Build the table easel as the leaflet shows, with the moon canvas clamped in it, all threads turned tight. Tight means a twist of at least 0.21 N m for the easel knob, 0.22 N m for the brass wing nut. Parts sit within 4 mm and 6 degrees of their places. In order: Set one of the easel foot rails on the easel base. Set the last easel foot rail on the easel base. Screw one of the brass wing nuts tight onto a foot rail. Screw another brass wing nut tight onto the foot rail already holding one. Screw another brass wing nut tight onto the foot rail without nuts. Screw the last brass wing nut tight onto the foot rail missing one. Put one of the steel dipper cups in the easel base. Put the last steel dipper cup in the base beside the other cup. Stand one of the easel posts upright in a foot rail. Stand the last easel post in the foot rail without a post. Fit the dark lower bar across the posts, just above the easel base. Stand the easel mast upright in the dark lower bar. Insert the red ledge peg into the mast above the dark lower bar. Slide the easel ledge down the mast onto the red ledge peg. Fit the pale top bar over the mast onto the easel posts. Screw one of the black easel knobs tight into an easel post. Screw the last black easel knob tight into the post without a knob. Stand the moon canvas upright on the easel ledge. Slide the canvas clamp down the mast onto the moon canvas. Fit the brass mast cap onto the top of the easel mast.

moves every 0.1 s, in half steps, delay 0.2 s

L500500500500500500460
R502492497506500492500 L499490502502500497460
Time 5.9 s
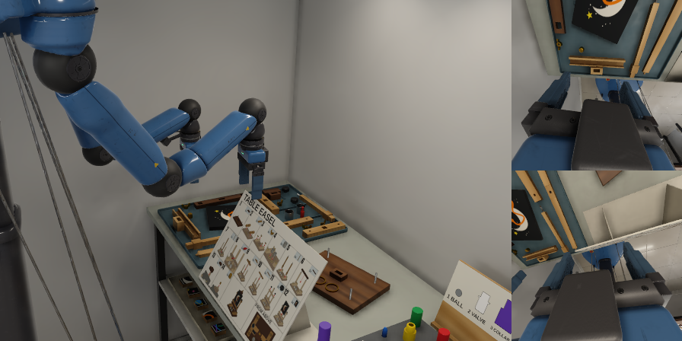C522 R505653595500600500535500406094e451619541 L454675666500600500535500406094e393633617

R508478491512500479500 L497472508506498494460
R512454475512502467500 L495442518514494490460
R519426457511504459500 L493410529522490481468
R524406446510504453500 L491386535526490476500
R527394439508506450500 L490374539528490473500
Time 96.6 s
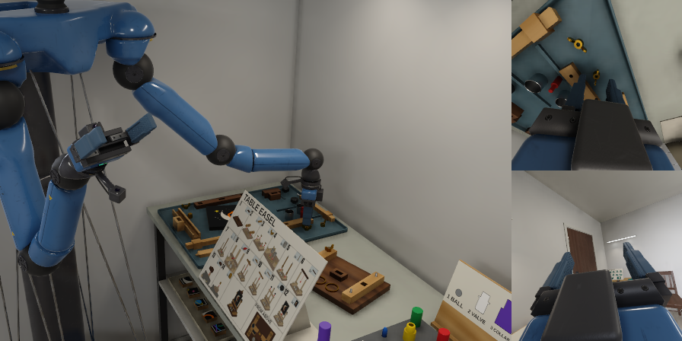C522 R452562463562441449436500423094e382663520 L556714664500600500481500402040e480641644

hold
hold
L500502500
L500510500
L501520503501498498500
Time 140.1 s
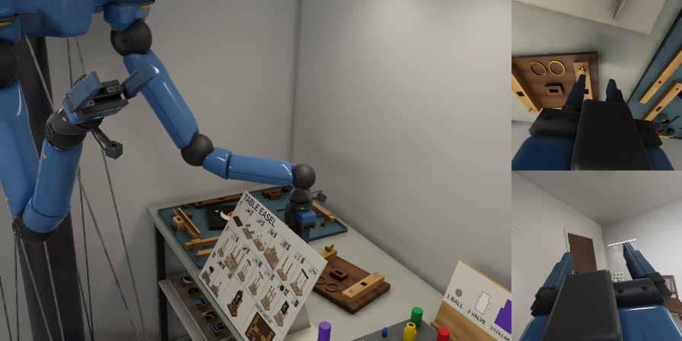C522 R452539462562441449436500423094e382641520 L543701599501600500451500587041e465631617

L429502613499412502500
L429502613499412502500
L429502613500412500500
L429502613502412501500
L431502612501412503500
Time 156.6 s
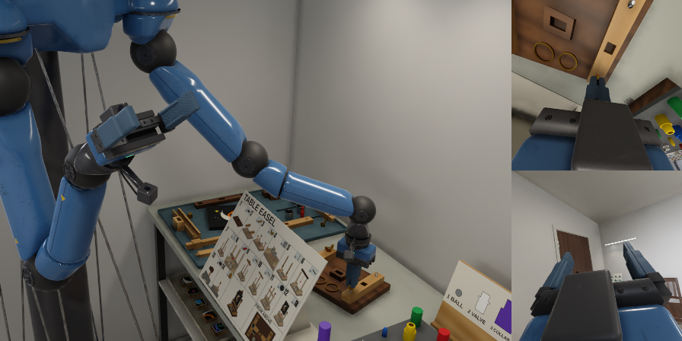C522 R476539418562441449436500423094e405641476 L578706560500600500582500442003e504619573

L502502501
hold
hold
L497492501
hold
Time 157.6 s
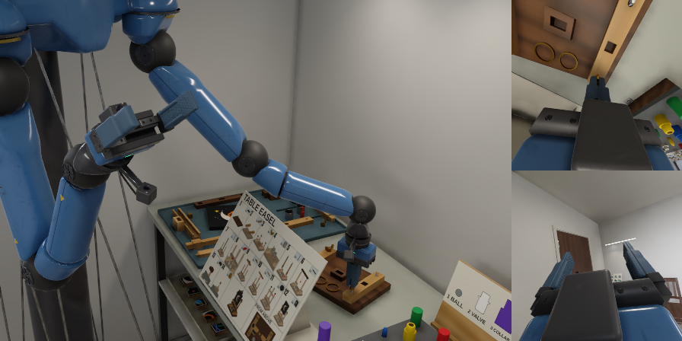C522 R475539418562441449436500423094e405641476 L578706560501600500582500442003e504619573

L496512500
L496508500
hold
hold
hold
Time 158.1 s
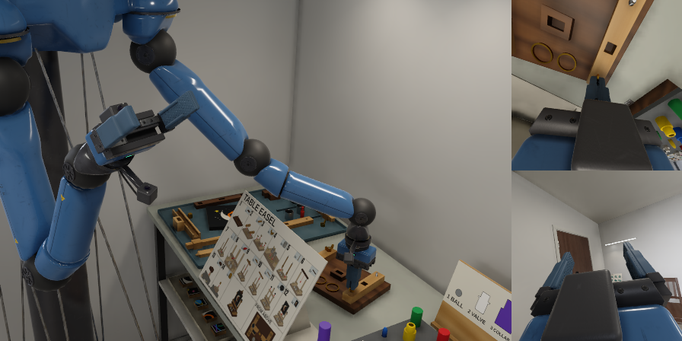C522 R476539418562441449436500423094e405641476 L578707560500600500582500442003e505618573

L496508500499546502500
L495506502499590502500
L495506502500606500500
L496506500501608503500
L496506500501608503500
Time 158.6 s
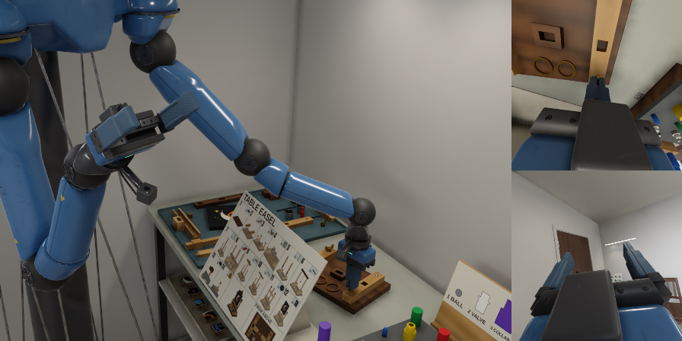C522 R475539418562441449436500423094e405641476 L578707560500600500566499425003e505618573

L496504500500608500500
L496504500499606502500
L497504501499608502500
L496504500500608500500
L496504500502608501500
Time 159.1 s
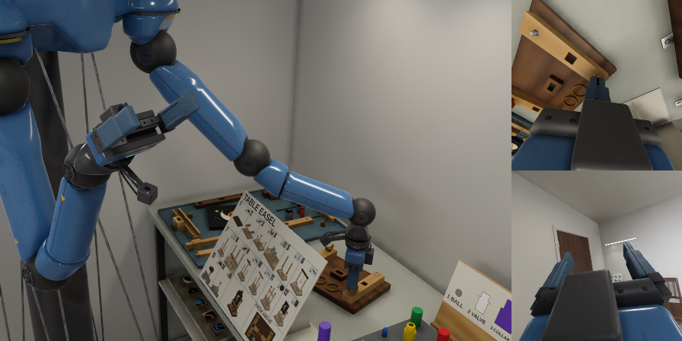C522 R476539419562441449436500423094e405641476 L578708560500600500462500407003e505618573

L496504500501608503500
L496502500499608502500
L496502500500608500500
L496502500502608501500
L496502500501608503500
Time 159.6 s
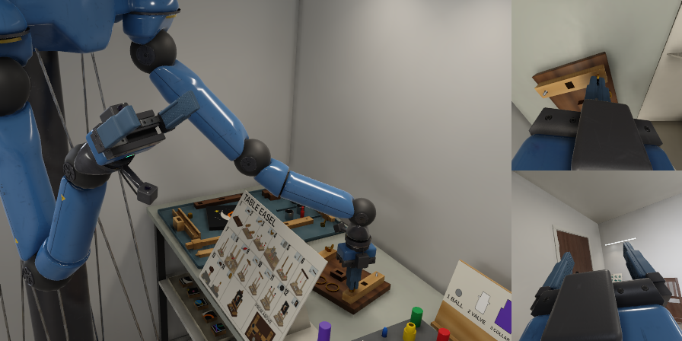C522 R476539419562441449436500423094e405641476 L578708560500600500401500483003e505618573

L496502500499608502500
L496502500500608500500
L496502500500608500500
L496502500501608503500
L496502500502600501500
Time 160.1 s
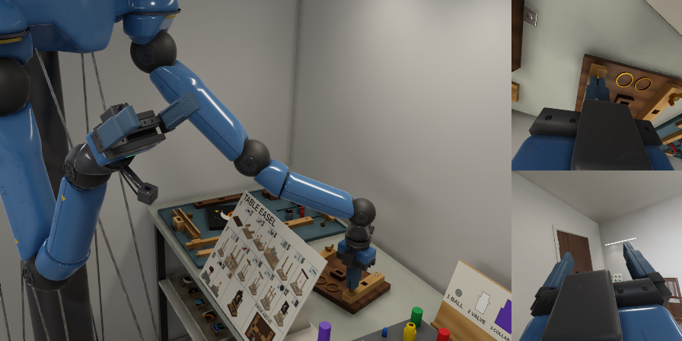C522 R476539418562441449436500423094e405641476 L578708560501600500434500575003e505619573

L496502500500562500500
L496502500499522502500
hold
hold
L496502500499502502537
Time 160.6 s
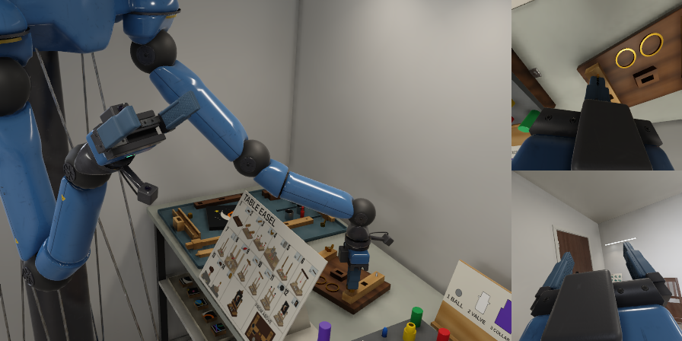C522 R476539418562441449436500423094e405641476 L578708560501600500495500600003e505618573

hold
hold
hold
hold
hold
L500500500500492500500
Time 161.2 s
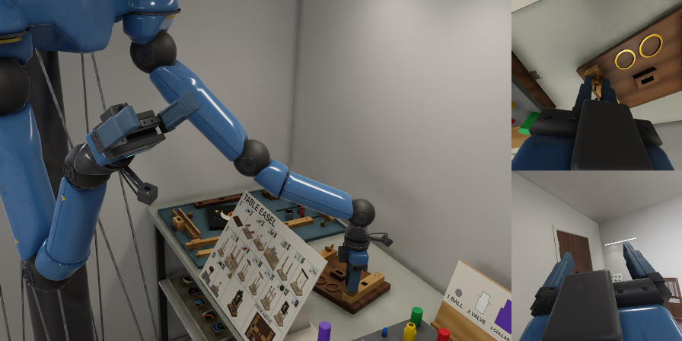C522 R476539418562441449436500423094e405641476 L577708560500600500497500600028e505618573

L500500500501452498500
L500498500501412498500
L499498502500396500500
L499500502500392500500
L500500500500390500500
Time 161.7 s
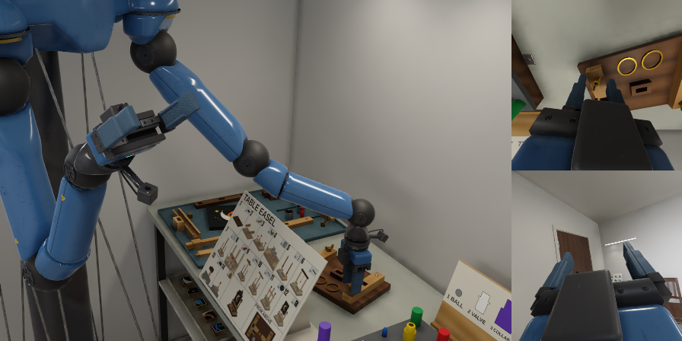C522 R476539418562441449436500423094e405641476 L578708560501600500462500593040e504619573

L500498500500390500500
L500498500500390500500
L498500499500390500500
L498500499500390500500
L499498502500390500500
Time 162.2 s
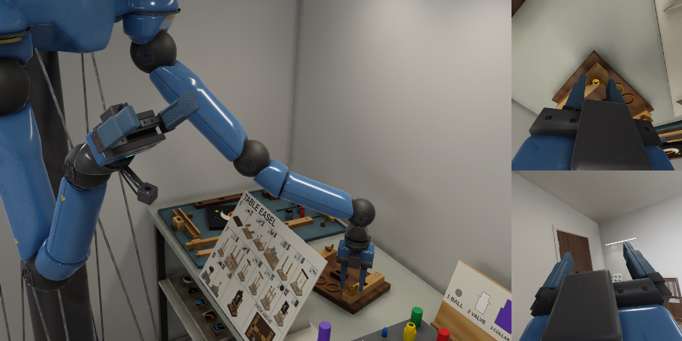C522 R476539418562441449436500423094e405641476 L578708560500600500401500514040e505619573

L499498502500390500500
L500500500500390500500
L500500500500390500500
L500498500500392500500
L500498500500390500500
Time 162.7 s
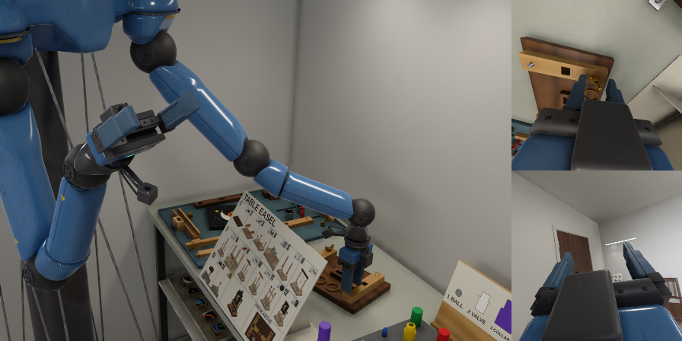C522 R476539418562441449436500423094e405641476 L577708560500600500438500421040e505618573

L500500500500390500500
L500500500500390500500
L500498500500390500500
L500498500500392500500
L500500500500390500500
